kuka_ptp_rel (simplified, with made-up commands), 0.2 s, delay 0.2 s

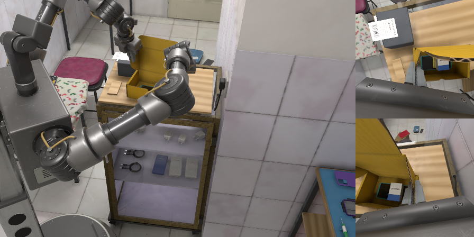R joints 115 11 -105 80 -42 14 -71, 657 50 1127, 35 58 -74, 88 -48 4, 5. L joints 143 19 -121 111 -73 27 20, 506 209 1149, 24 17 -95, 46 -89 -4, 2. Torso joints 697. Base. Camera -20 -1013 1970, 40 63 -66, 86 -50 5

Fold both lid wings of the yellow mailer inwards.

R: PTP_REL {A1 -0.15, A2 -0.48, A3 0.97, A4 4.34, A5 -2.19, A6 -8.24, A7 9.50}
R: GRIP(0.1)
L: PTP_REL {A1 -0.59, A2 -2.85, A3 0.21, A4 -0.73, A5 -1.50, A6 -0.57, A7 8.13}
L: GRIP(0.0)
